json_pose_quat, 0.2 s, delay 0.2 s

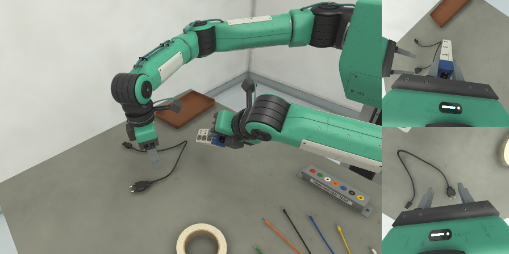R 698 -397 98, -6 9 -99, 53 85 5, 63. L 565 -284 146, -15 -71 -68, -65 59 -48, 30. Camera 986 63 599, -54 -58 -61, -70 71 -6
{"right": {"position": [0.698, -0.397, 0.098], "rotation": [0.042, -0.272, -0.961, -0.036], "gripper": 0.063}, "left": {"position": [0.565, -0.284, 0.146], "rotation": [0.200, 0.292, -0.870, 0.343], "gripper": 0.030}}

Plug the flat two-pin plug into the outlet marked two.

{"right": {"position": [0.728, -0.405, 0.082], "rotation": [0.002, -0.201, -0.980, -0.006]}, "left": {"position": [0.569, -0.282, 0.146], "rotation": [0.315, 0.297, -0.843, 0.319], "gripper": 0.000}}
